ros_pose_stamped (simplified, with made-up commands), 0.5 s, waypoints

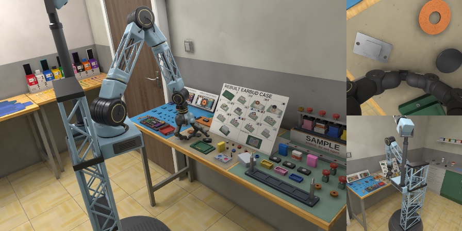R 499 64 14, 5 -2 -100, 96 -28 6, 6, tips 0 -17 158, 30 116 164, 0 13 160, -30 116 164. Camera -138 -1312 851, 34 85 -41, 90 -42 -12
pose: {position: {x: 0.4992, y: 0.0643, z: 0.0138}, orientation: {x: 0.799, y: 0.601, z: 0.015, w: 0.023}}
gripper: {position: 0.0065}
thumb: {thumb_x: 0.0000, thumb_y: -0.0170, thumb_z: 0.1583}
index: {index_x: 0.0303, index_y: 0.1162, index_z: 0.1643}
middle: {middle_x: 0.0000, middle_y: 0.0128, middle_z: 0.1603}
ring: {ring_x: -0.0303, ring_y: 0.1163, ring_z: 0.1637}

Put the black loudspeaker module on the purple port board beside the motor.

pose: {position: {x: 0.4782, y: 0.1261, z: 0.0661}, orientation: {x: 0.863, y: 0.503, z: 0.015, w: 0.026}}
gripper: {position: 0.0000}
thumb: {thumb_x: 0.0000, thumb_y: -0.0153, thumb_z: 0.1580}
index: {index_x: 0.0303, index_y: 0.1199, index_z: 0.1611}
middle: {middle_x: 0.0000, middle_y: 0.0107, middle_z: 0.1591}
ring: {ring_x: -0.0303, ring_y: 0.1159, ring_z: 0.1640}
